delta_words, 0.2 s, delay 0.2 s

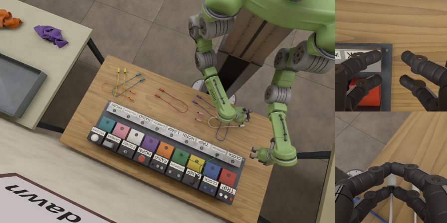R 469 1147 267, 68 72 13, 19 0 -98, 0, tips 18 -4 146, 18 5 146, -18 10 145, -18 -9 145. L 486 1073 24, 0 100 1, 92 0 -40, 24, tips 18 20 147, 18 -20 147, -18 -20 147, -18 20 147. Base. Camera 1237, 0 97 25, 100 0 0

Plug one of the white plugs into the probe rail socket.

R up 5 tipleft 2t500525484i500464474m500467479r500533478 L right 0 close 1t500500500i500500500m500501500r500499500
